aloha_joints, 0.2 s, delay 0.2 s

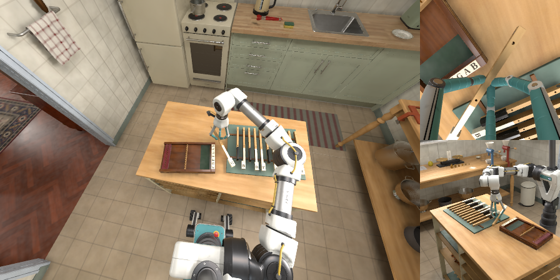R joints 107 18 -87 65 -82 100 -72, 637 -7 106, -7 1 -100, 50 -86 -4, 6, tips 0 -15 199, 4 5 197, -5 5 197. Torso joints 226. Base. Camera 186 0 909, 47 5 -88, 10 -99 0
[1.871, 0.311, -1.524, 1.138, -1.438, 1.744, -1.254, 0.03, 0.000, -0.015, 0.199, 0.004, 0.005, 0.197, -0.005, 0.005, 0.197, 0.226, 0.000, 0.000, 0.000]

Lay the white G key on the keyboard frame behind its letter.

[1.875, 0.072, -1.509, 1.088, -1.454, 1.760, -1.770, 0.06, 0.000, 0.008, 0.191, -0.003, -0.013, 0.191, 0.004, -0.013, 0.190, 0.226, 0.000, 0.000, 0.000]
